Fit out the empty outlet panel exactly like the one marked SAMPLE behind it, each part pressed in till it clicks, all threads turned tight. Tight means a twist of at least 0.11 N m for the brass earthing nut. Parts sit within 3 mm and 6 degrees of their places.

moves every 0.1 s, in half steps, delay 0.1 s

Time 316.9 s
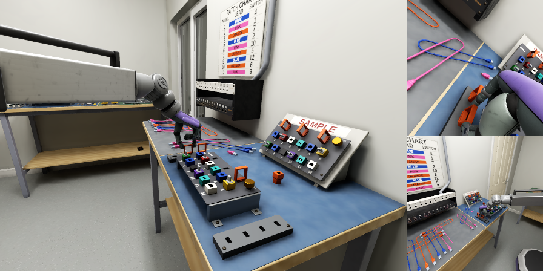C518 R488561414500600501592500538011t515525622i516566623m506536585r492531577l482532569e451509377

R499480497t504537483i507461484m501498496r500499496l502499496
R501472496t504534484i507463485m501498496r500499496l501499496
R508454486t504531487i506467488m500499496r500499496l501499496
R521436469t503524491i504473492m500499496r500499496l501499496
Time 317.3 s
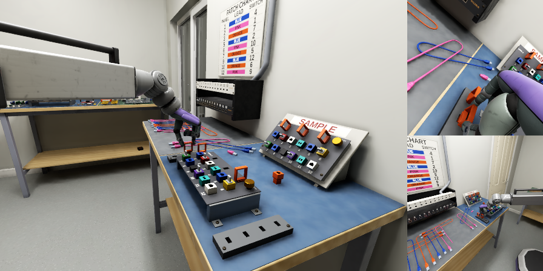C518 R488557413500600501592500538009t515526622i515566623m507533580r492530572l483531564e452504376

R535416449t502517495i503480495m500499496r500499496l501500496
R548410433t501512497i502486497m500499496r500499496
R559426414t501509497i501490498m500499496r500499496l500500498
R570454398t501507498i501493499m500499496r500499496l500501498
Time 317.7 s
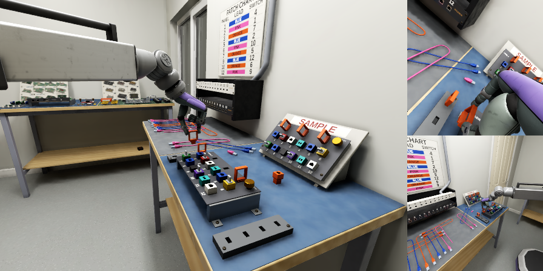C518 R495542403500600501592499538010t515524622i515565623m507532575r492529568l484530559e459491365

R577484391t501508498m500500497r499500497l500501499
R579506391t502514496i502487497l501501501
R570534403t502522493i503479494
R557554419m500500499r500501498l501500501
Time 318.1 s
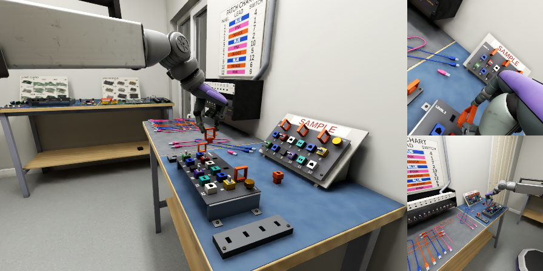C518 R510540383500600501592500538010t515524622i515565623m507532572r492528566l483531558e471492347

R537556444498502499500t503528490i504474491
R522546466t505536484i507465486m500500499
R508524484t505538483i507464485m500500499r500500497l500500499
R503508493i507464485
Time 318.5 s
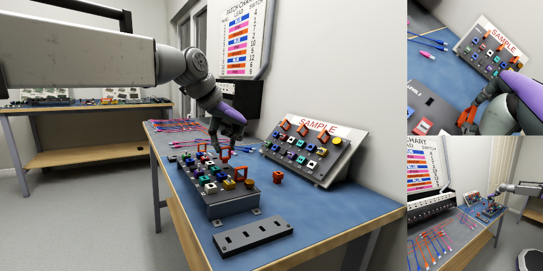C518 R517550373500600500593500538009t515524621i515565622m507532571r492529565l483531558e475499341

Rt505535485i507464486m500500499
Rt504531487i506468488
Rt504527490i505472491m500500499
R498500499t502518494i503481495
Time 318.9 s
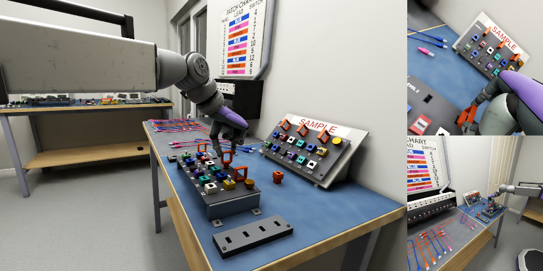C518 R517551373500600500593500538009t515525622i515565623m507532570r492529564l483531556e475500341

R500502500499498502500t502513496i502487497
R500504500t501509498i501491498
R501504498497498501500t501507499i501492499
R499506497t501513497i502487497m500500501l501500502
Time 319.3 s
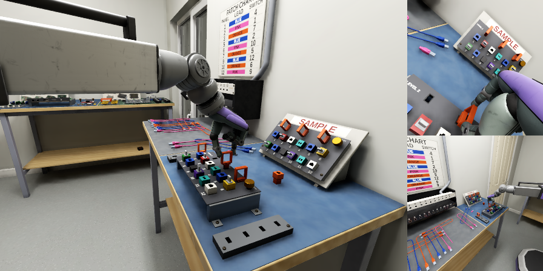C518 R517552373499600499592501539011t515523622i515566623m507532570r492529564l483531556e476500341

R499506497t502524493i503478494m500500502r499501500l501500503
R499506497t503530488i505470490l501500502
Rt503531488m500501500
Rt503529489m500500499r500500498l501500500
